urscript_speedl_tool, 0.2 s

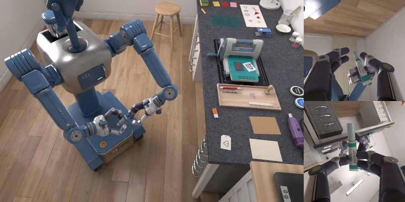R -128 855 553, 80 30 52, -40 -36 84, 12, tips 0 -17 129, 12 12 130, -12 13 130. L -95 894 579, -78 58 -25, 23 -11 -97, 25, tips 0 22 145, 12 -20 146, -12 -21 147. Camera 1002, 0 79 61, 100 0 0

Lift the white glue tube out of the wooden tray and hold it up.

speedl(in_tool([-0.029, -0.064, 0.047, -0.07, -0.06, 0.60]), a=5) # right
rq_move(255) # right
set_thumb([0.000, 0.000, 0.000]) # right
set_index([0.000, 0.000, 0.000]) # right
set_middle([0.000, 0.000, 0.000]) # right
speedl(in_tool([0.024, 0.046, -0.072, -0.18, 0.48, 0.50]), a=5) # left
rq_move(203) # left
set_thumb([0.000, 0.000, 0.000]) # left
set_index([0.000, 0.000, 0.000]) # left
set_middle([0.000, 0.000, 0.000]) # left
